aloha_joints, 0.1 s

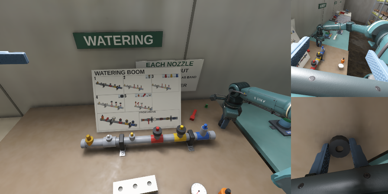R joints 58 65 -73 63 -97 74 -57, 463 -542 14, -1 -1 -100, 80 -60 0, 37. L joints 43 28 5 116 -59 88 -23, 362 141 449, -8 -99 -7, -100 8 0, 110. Torso joints 455. Base. Camera 113 -24 547, 77 -22 -60, -28 -96 0
[0.745, 0.495, 0.093, 2.017, -1.036, 1.534, -0.396, 1.00, 1.020, 1.136, -1.271, 1.093, -1.689, 1.296, -0.990, 0.34, 0.455, 0.000, 0.000, 0.000]

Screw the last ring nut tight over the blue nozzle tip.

[0.744, 0.495, 0.094, 2.017, -1.036, 1.534, -0.396, 1.00, 1.030, 1.149, -1.264, 1.106, -1.681, 1.311, -1.026, 0.30, 0.455, 0.000, 0.000, 0.000]
